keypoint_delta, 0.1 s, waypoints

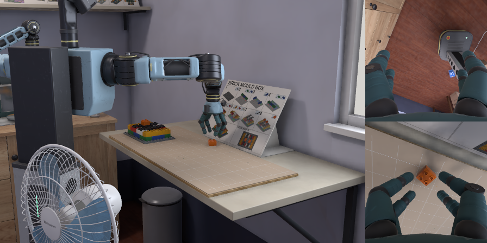R 128 437 1770, 0 100 1, 77 0 -64, 39, tips 18 -27 131, 19 28 131, -19 27 131, -19 -27 131. L -680 212 1931, 0 100 0, 90 0 -44, 112, tips 19 66 131, 19 -66 131, -19 -66 131, -19 66 131. Base. Camera 510, 0 22 98, 100 1 0

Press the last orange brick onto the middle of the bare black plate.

R499510500505499496496499504t500505500i500494500m500495500r500505500 L500500500500500500500500500 B500500500
